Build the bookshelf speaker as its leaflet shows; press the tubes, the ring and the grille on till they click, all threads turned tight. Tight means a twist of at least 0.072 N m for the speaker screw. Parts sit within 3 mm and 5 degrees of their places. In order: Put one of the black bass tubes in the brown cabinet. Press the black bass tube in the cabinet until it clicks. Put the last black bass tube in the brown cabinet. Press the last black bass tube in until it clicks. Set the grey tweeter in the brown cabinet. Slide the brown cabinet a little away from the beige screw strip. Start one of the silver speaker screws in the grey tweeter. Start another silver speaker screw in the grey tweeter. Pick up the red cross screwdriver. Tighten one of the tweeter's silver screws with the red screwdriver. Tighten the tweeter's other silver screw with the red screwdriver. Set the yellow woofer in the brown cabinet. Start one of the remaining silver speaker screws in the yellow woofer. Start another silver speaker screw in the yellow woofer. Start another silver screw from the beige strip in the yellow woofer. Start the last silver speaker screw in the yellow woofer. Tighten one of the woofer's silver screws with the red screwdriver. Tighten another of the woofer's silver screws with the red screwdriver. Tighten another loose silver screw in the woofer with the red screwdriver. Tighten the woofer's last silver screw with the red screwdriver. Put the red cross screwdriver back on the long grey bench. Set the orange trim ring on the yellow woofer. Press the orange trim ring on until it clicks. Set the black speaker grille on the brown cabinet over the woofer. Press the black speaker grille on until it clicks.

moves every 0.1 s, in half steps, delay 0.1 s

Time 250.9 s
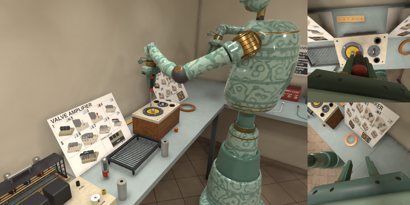C523 R609589688460590482460500592040e701542677 L494612571500600500568500573029e532575512

L502500502500382500500
L500498498502382498500
L502498498502382500500
L502498500500382500500
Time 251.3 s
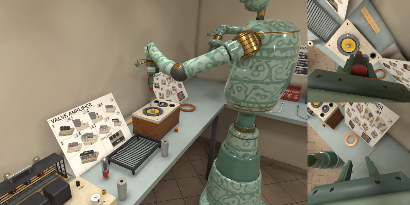C523 R609589688460590482460500592040e701542677 L494612571500600500486500599029e531572510

L502498502500384500500e495490497
L502498500502382500500
L502500500502380500500
L498498498502382498500
